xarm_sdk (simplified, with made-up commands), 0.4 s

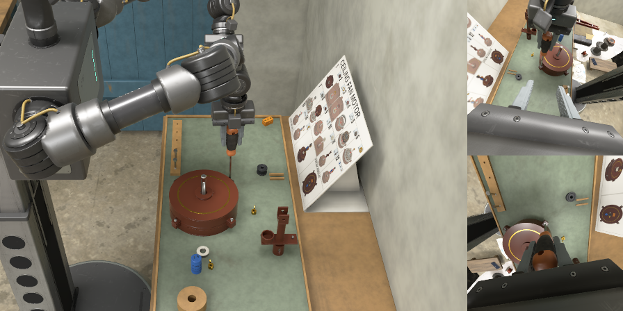R 481 60 210, -1 -1 -100, 100 9 -1, 33. L 462 244 289, 1 -71 -71, -100 -1 0, 46. Base. Camera 405 -1148 1294, 5 73 -69, 100 -4 4
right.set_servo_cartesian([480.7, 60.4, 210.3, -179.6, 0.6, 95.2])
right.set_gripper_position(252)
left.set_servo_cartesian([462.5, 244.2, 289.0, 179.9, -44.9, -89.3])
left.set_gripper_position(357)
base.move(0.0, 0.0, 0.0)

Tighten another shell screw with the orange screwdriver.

right.set_servo_cartesian([480.6, 60.1, 209.1, -179.6, 0.1, 39.1])
right.set_gripper_position(3)
left.set_servo_cartesian([462.4, 244.0, 289.0, 179.9, -44.9, -89.3])
